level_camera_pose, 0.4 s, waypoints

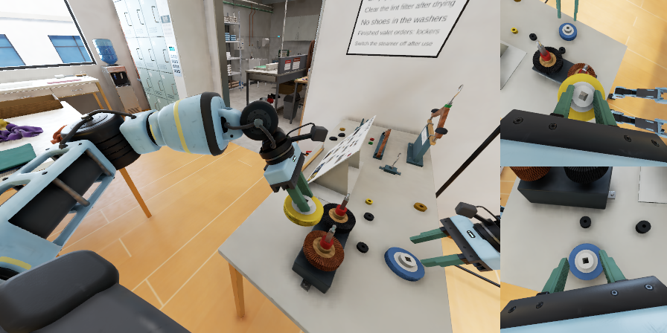R 469 455 228, -54 82 18, 29 -1 96, 54. L 127 289 262, 52 82 -24, -41 0 -91, 34. Base. Camera 1325, 0 60 80, 100 0 0
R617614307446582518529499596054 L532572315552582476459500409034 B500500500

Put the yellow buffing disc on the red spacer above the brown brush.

L548574308552582476460499409023
